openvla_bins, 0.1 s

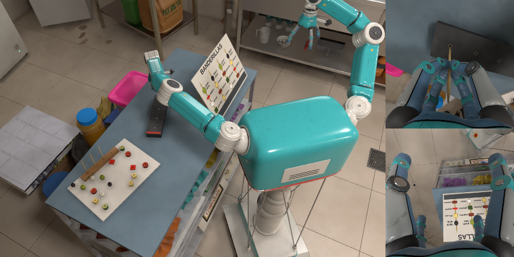R 516 -423 1473, 5 62 78, -97 20 -10, 126, tips 0 -73 123, 72 0 123, 0 72 123, -72 0 123. L -187 -213 1710, 6 61 79, 83 41 -38, 1, tips 0 7 123, 8 0 123, 0 -8 124, -7 0 123. Base. Camera 1313, -5 -62 -78

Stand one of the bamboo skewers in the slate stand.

128 128 128 128 128 128 255 128 128 128 128 128 128 128 128 128 128 128 128 128 129 129 128 128 128 0 128 128 128 128 128 128 128 128 128 128 128 128 128 128 128
